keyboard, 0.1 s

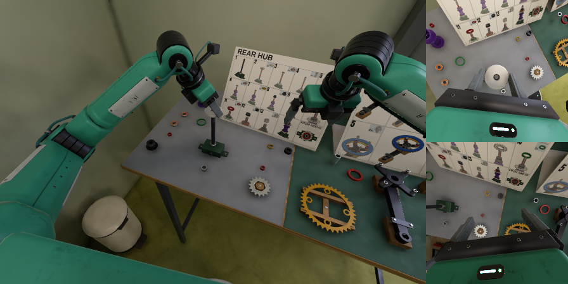R 266 342 401, 2 94 33, 100 -1 -3, 110. L 1 354 476, 41 88 24, 51 0 -86, 55. Base. Camera 559, 0 73 68, 100 0 0

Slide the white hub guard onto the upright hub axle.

L> f3 x10
